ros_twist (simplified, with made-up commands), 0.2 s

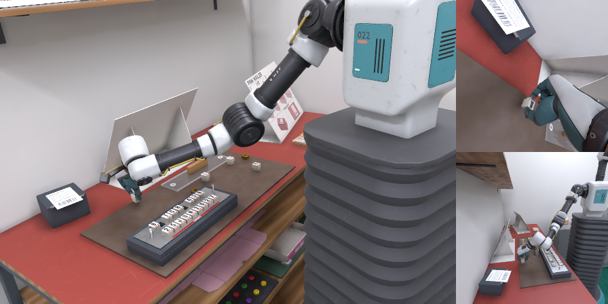R 418 -588 44, -25 -6 -97, 22 -98 0, 10, tips 15 30 124, 15 64 125, 7 44 70, -10 40 62, -21 39 56. Base. Camera 736 485 637, -49 -77 -40, -83 56 -7

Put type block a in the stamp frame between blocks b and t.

twist: {linear: {x: 0.003, y: 0.043, z: 0.058}, angular: {x: 0.00, y: 0.00, z: 0.65}}
gripper: {position: 0.000}
thumb: {thumb_x: 0.000, thumb_y: 0.000, thumb_z: 0.000}
index: {index_x: 0.000, index_y: 0.000, index_z: 0.000}
middle: {middle_x: 0.000, middle_y: 0.000, middle_z: -0.013}
ring: {ring_x: 0.000, ring_y: -0.001, ring_z: -0.013}
little: {little_x: 0.000, little_y: 0.005, little_z: -0.003}
cmd_vel: {linear: {x: 0.000, y: 0.000}, angular: {z: 0.00}}
